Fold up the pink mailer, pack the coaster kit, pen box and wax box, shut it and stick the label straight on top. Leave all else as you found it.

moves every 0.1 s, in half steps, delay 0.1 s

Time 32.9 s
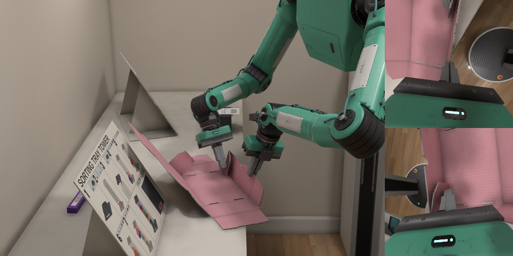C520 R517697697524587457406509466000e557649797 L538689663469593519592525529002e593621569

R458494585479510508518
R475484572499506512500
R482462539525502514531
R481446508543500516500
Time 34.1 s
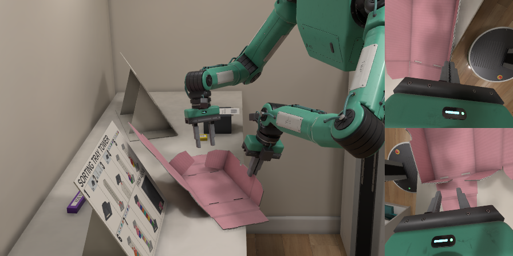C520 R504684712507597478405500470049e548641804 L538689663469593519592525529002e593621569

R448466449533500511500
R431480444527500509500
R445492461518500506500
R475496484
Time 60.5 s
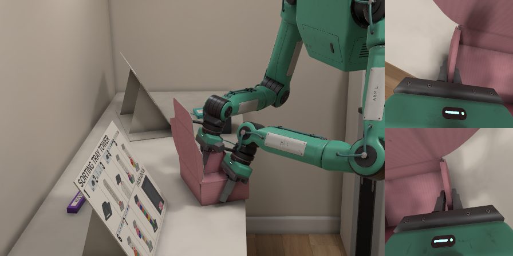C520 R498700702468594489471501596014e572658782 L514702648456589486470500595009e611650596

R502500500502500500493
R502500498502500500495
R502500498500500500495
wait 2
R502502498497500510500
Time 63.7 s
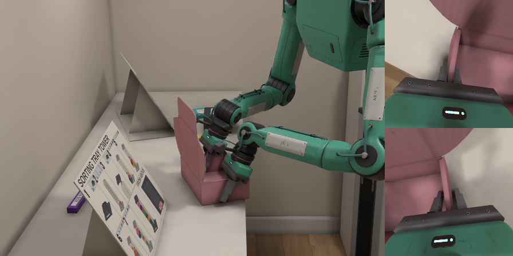C520 R498702702453587485470500596029e578658786 L514702648455588486471500596009e611650596

R502438500
R500408500
R499400506 L498500504
R502422526503502492500e473492508 L490496521500502502500
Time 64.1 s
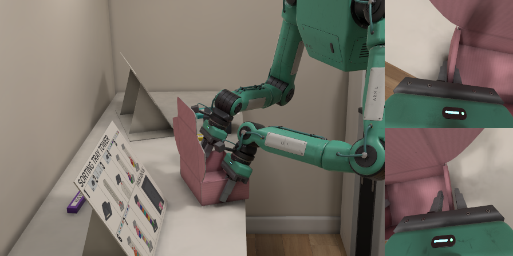C520 R498690702453587485470500596029e576658786 L514702648455588486470500595009e611650596

R505456555506504482500e478488524 L482492541500506502500
R508480589506504480500e493482552 L477492552500508502500
R509486617504504480500e507474579 L475494554500508502500
R512490632504504482500 L475500554500506500500
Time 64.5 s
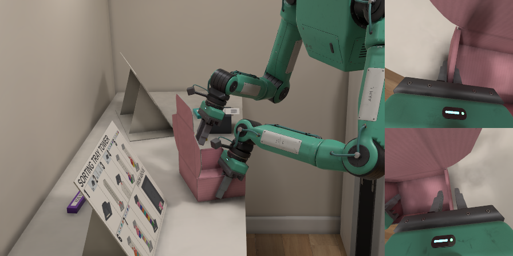C520 R499679712460591488472500596029e573656792 L511701655454588487473500596009e607651601

R510490631505502484500 L479504550502506500521
R508494629505502484500 L487504531
R508494629506504482507
R511494627505504484500
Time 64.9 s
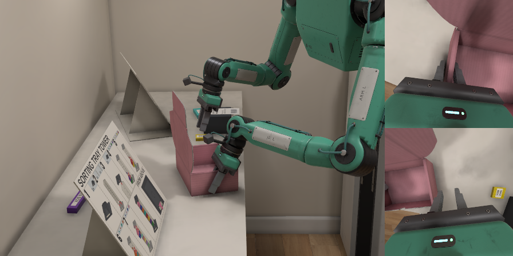C520 R501677740472596492474501597029e577647812 L506702665454588490477500597030e601653608

R511492627505502484521 L502498496
R510492629503502486500 L502474498
R508490629503502488515 L500442498
R511492627505502490500 L500410498
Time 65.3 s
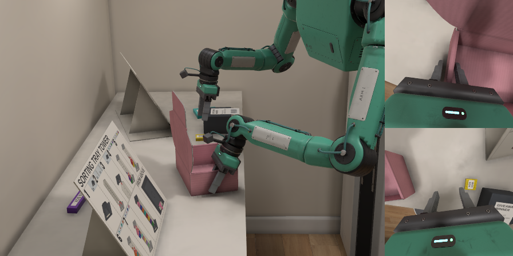C520 R503676768483598495476501597052e583635830 L506700665454588490477499597030e601653607

R511492627505502490515e537444552 L502394496498506500500e474482480
R511492627503502488500e536450541 L507396491498528498500e470470455
R509492627503502488516 L510408483498550496500e476456428
R508492629505504490500 L517422467498564496500
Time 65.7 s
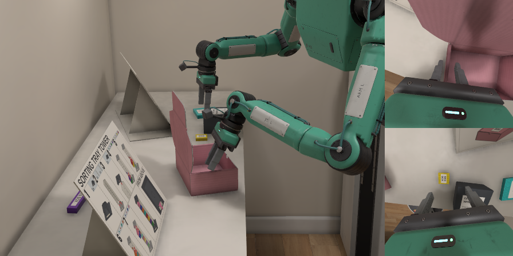C520 R505675795490599497478501597082e592622841 L507680664453588493485500599030e596649602

R511494627505504490512 L524430454498568496500
R511498627505502490500 L531436443498570496500
R508502629503500492500 L532438435499570494503
R505514627503500494500 L526438430499570494500
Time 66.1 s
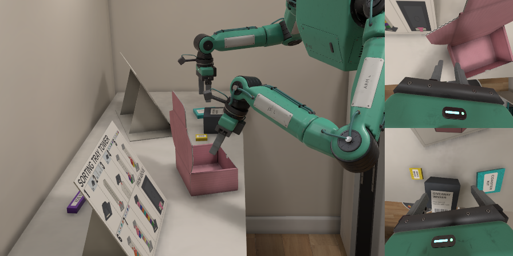C520 R506674822498600499480501598110e598614847 L511665656458590513532502595030e596636582

R503530623 L516438429499568494507
R502544613 L491438423498564496500
R503554601 L463440416498562496506
R503554575 L442444412498556496500
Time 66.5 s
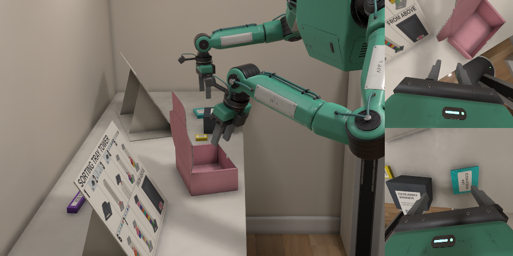C520 R507680849501600499480501598110e599611848 L513652641472591529573501568040e598619565

R502548548 L434450414498550496504
R502528522 L440460426498542496500
R503510506 L455470442500532498500
L477482468500518500500
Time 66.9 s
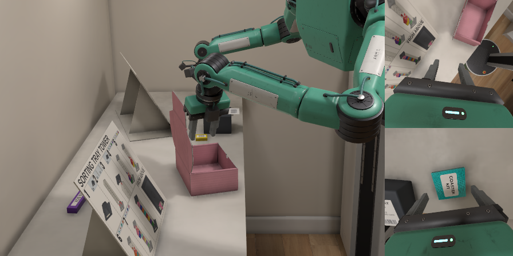C520 R507689860501600500479500598110e597612848 L500641624487593536593499537050e589608562

L495492488
L502498498
hold
hold
